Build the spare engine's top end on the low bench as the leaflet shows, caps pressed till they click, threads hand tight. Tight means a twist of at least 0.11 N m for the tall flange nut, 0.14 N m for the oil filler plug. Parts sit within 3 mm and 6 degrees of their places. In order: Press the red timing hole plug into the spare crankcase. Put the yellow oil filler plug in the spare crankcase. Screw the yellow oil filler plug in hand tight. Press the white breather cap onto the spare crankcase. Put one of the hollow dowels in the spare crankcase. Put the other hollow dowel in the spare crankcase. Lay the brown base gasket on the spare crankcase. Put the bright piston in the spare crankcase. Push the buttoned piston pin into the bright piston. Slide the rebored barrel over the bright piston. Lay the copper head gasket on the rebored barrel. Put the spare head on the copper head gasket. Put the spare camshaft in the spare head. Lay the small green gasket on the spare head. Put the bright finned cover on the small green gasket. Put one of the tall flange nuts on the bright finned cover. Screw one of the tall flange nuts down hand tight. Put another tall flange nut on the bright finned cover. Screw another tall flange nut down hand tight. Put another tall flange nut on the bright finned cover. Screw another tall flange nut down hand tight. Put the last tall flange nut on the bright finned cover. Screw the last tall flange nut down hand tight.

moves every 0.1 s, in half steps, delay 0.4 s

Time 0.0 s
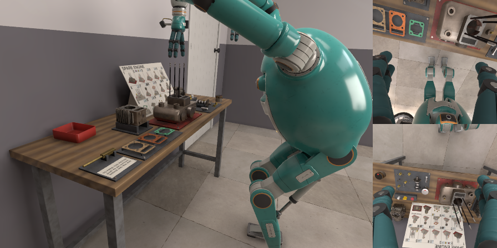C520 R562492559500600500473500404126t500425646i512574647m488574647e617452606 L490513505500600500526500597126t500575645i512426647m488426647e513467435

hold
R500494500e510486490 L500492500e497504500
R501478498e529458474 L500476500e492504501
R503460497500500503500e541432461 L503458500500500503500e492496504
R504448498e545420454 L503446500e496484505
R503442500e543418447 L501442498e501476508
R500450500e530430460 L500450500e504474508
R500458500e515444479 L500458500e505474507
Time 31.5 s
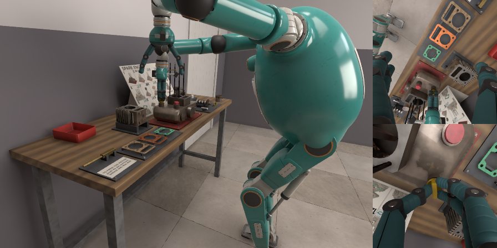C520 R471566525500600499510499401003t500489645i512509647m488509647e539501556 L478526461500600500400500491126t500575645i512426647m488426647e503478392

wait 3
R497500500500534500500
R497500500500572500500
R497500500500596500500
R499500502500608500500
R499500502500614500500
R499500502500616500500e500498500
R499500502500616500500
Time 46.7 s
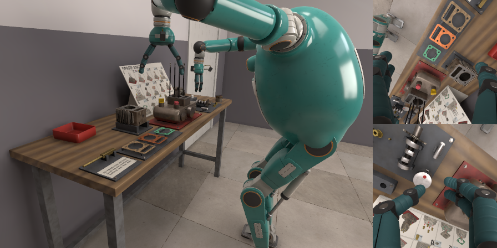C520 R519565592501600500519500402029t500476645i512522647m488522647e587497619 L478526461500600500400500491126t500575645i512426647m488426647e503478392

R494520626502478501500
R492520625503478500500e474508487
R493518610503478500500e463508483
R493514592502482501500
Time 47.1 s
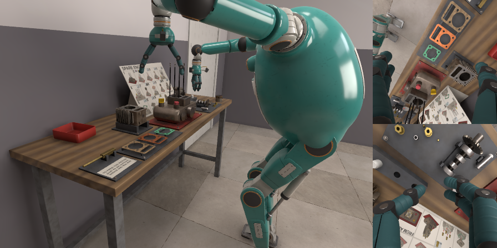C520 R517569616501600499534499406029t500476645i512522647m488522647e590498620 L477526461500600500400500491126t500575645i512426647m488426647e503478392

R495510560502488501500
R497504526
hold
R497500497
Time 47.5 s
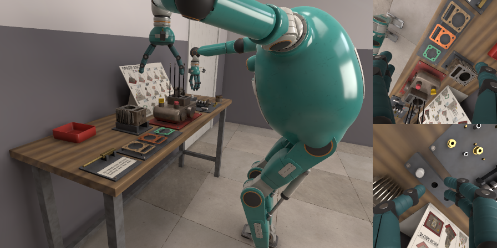C520 R516573642501600499548499412029t500476645i512522647m488522647e585500618 L477526461500600500400500491126t500575645i512426647m488426647e503478392

hold
R496514499
R493536502503500500500
R492546504
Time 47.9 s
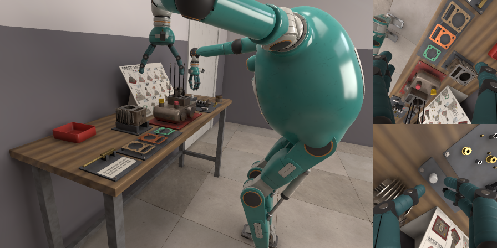C520 R515574647501600500551499414029t500476645i512522647m488522647e581502616 L478526461500600500400500491126t500575645i512426647m488426647e503478392

R493542502
R496536502
R499532502
R500524500
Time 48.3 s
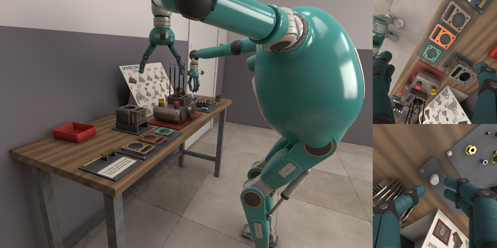C520 R514579647501600501551500414029t500476645i512522647m488522647e579504614 L478526461500600500400500491126t500575645i512426647m488426647e503478392

hold
R500502500
hold
hold
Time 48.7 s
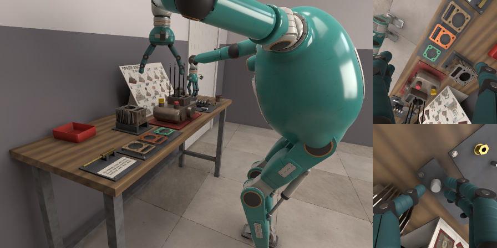C520 R513587648501600501551500414029t500476645i512522647m488522647e575508610 L478526461500600500400500491126t500575645i512426647m488426647e503478392

R500500500
R502500501
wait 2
Ri500499500m500499500
Rt500509500i500491500m500490500
Rt500512500i500488500m500488500
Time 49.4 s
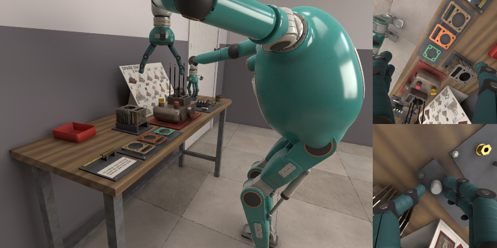C520 R514587648501600501551500414029t500476645i512522647m488522647e575509610 L477526461500600500400500491126t500575645i512426647m488426647e503478392

Rt500506500i500496500m500496500
Rt500509497i500493497m500492497
Rt500517492i500486494m500486494
Rt500521490i500483493m500482493
Rt500522488i500482492m500482492
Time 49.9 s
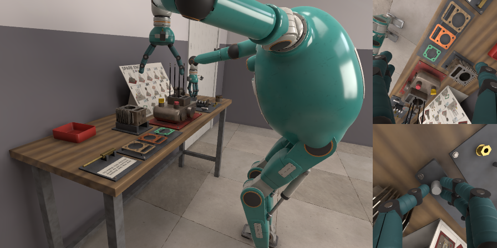C520 R514587648501600501551500414012t500485645i512514647m488514647e575509610 L478526461500600500400500491126t500575645i512426647m488426647e503478392

Rt500521489
Rt500519490i500483493m500484493
Rm500486494
Rt500518491i500484493m500487494
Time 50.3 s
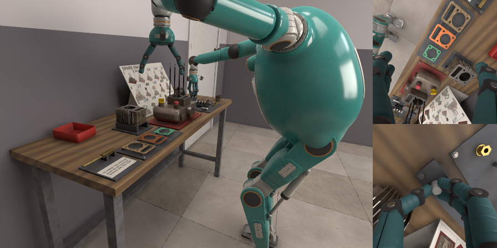C520 R514587648501600501551500414006t500488644i512512645m488511646e575509610 L478526461500600500400500491126t500575645i512426647m488426647e503478392

R500478497
R498442493t500517491i500484493m500487494
R492426465500494500500t500516492m500488495
R485434423498484499500e528458525
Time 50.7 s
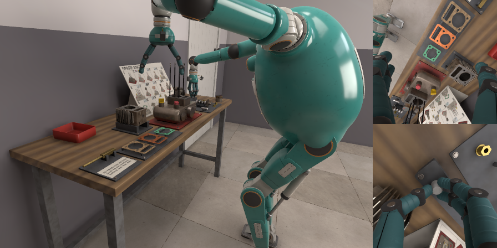C520 R514587648501600501551500414005t500489644i512512646m488510646e575509610 L478526461500600500400500491126t500575645i512426647m488426647e503478392

R480450394497480497500e516466515
R478458384497478497500i500485493
R476464383497478497500
R476466380497478497500
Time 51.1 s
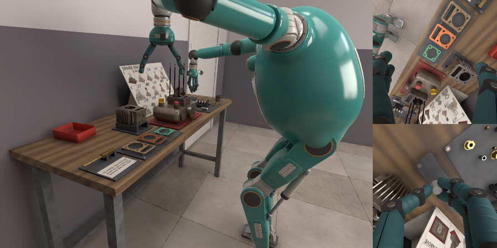C520 R512576643501600501554501416005t500489644i512512646m488510646e579504614 L478526461500600500400500491126t500575645i512426647m488426647e503478392

R476466380497478497500
R477466382497478497500e464486481
R475468382497478497500
R476472380495478496500
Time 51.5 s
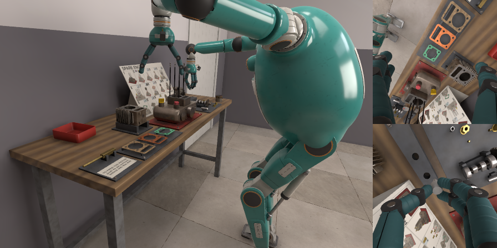C520 R507566615502600500568499427005t500489644i512512646m488510646e580498616 L478526461500600500400500491126t500575645i512426647m488426647e503478392

R477484379497482497500
R476500380498488499500
R479516393
R482524411498498499500e462512461
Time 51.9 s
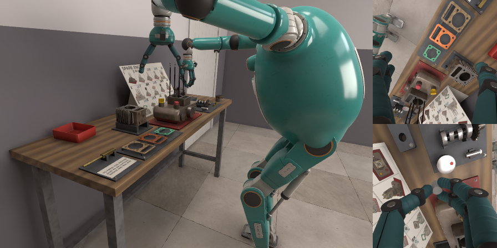C520 R503560589505600499579496439005t500489644i512512646m488510646e572496610 L478526461500600500400500491126t500575645i512426647m488426647e503477392

R488518444
R496508476
hold
hold
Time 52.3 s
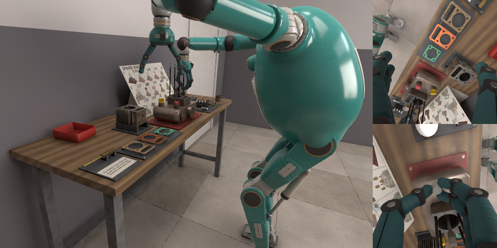C520 R498562566505600499583495444005t500489644i512512646m488510646e561499601 L477526461500600500400500491126t500575645i512426647m488426647e503478392

Rt500515493i500484493
R499504502
R500508503
R500512503
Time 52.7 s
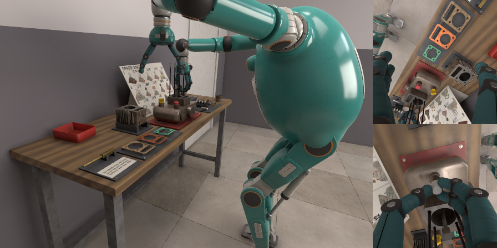C520 R498563563505600499583495444005t500489644i512512646m488510646e560499600 L478526461500600500400500491126t500575645i512426647m488426647e503478392

R499512502
R500512500
R500512500
R500512500
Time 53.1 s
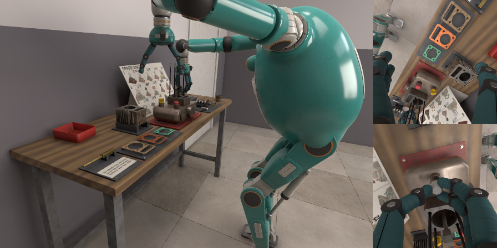C520 R498564564505600498583495444005t500488644i512512646m488510645e560500600 L478526461500600500400500491126t500575645i512426647m488426647e503478392

R500514500
R499512502
R500512503
R502512501
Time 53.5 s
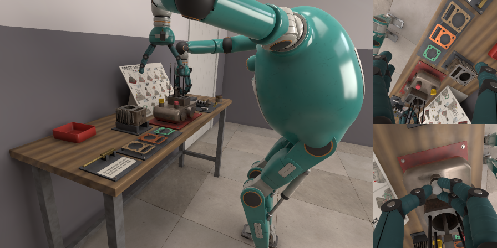C520 R498566563505600498583495444005t500488644i512512646m488510646e560501600 L478526461500600500400500491126t500575645i512426647m488426647e503478392

R500516503
R500520503
R500520503
hold
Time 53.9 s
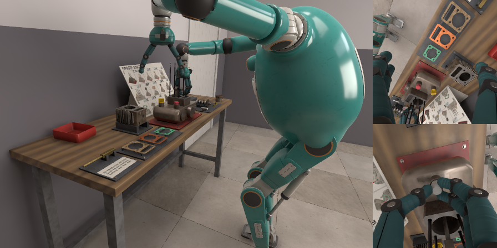C520 R498568563505600498583495444005t500488644i512512646m488510645e560502599 L478526461500600500400500491126t500575645i512426647m488426647e503477392

Rt500516492i500485494m500487494
hold
Rt500515493i500486495m500488495
R500516503t500507497i500493498m500494498
R500514503t500499500i500499500m500500501
R502510501t500498500i500501500m500501500
R502506501t500497500i500502500m500502500
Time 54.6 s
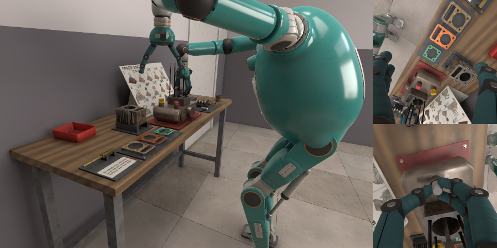C520 R497569563505600498583495444006t500489643i512513646m488511645e560503599 L478526461500600500400500491126t500575645i512426647m488426647e503478392

R510486516502510501500t500497500i500503500m500503500
R525460536502522501500m500503500
R548466565503546500500
R569492589503568500500
R583514601503582500500t500498501i500501500m500502500e596490569
R584516603504584501500t500497501i500501500m500503501
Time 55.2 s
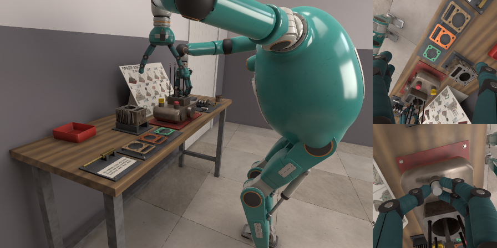C520 R498568564505600498581495442012t500485644i512515646m488514646e561502600 L477526461500600500400500491126t500575645i512426647m488426647e503478392

R584516603503584500500
R583518601503584500500t500498501i500501500m500502501
R584518603503586500500t500498501
R584518603503586500500
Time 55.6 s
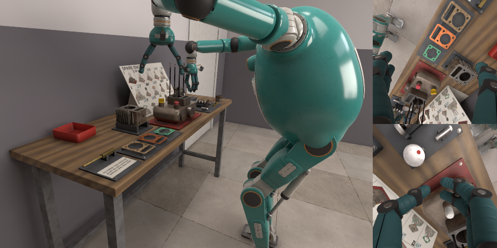C520 R514565584503600499540498409015t500484644i512517646m488516645e582498617 L477526461500600500400500491126t500575645i512426647m488426647e503477392

R580524601502586501500e590474519
R575536599502586501500e575478512
R559548583502578501500
R541558567502566501500
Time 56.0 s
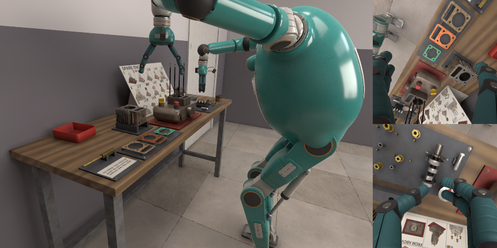C520 R529569603502600500487500401019t500481645i512518646m488518646e599496623 L477526461500600500400500491126t500575645i512426647m488426647e503477392

R523544539502542501500
R509520515
hold
hold
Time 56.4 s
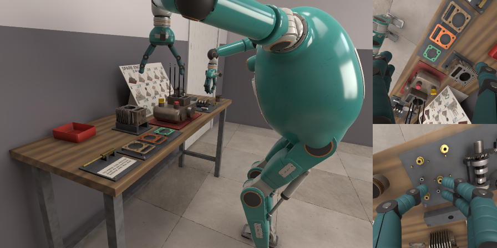C520 R545576624501600500431501427020t500480645i512518646m488518646e615493626 L478526461500600500400500491126t500575645i512426647m488426647e503478392

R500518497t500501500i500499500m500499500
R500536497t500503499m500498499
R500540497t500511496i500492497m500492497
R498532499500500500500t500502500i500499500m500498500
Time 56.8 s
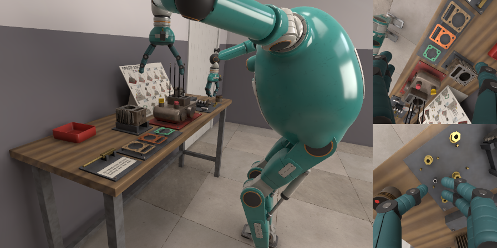C520 R548582629501600500419500441020t500480645i512518646m488518646e616494626 L477526461500600500400500491126t500575645i512426647m488426647e503478392

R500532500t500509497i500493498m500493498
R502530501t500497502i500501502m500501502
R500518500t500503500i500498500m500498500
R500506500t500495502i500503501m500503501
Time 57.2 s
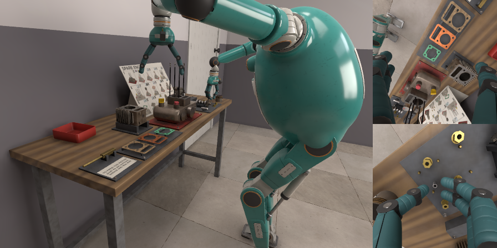C520 R547587628501600500419501441015t500484644i512516646m488516646e615498626 L477526461500600500400500491126t500575645i512426647m488426647e503478392

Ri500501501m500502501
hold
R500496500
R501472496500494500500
